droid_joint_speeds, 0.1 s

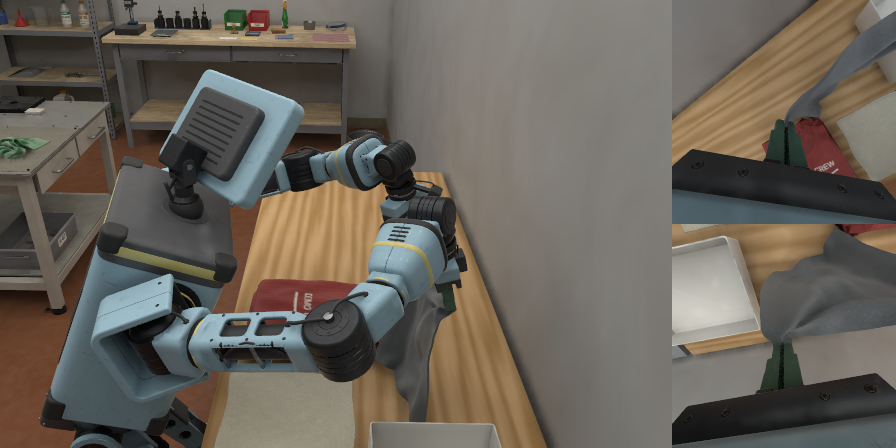R joints 132 34 -86 81 -90 97 56, 604 -216 343, 27 -4 -96, 15 99 0, 3. L joints 124 8 -71 66 78 -102 -2, 608 27 348, 28 -4 -96, -82 -53 -22, 2. Torso joints 429. Base. Camera 184 -1069 1041, 18 85 -49, 98 -20 2

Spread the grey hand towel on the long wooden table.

[-0.13, -0.07, -0.01, -0.14, 0.01, 0.01, -0.07, 0.95, -0.16, -0.08, 0.09, -0.19, -0.09, -0.04, -0.13, 1.00, 0.063, 0.000, 0.000, 0.00]
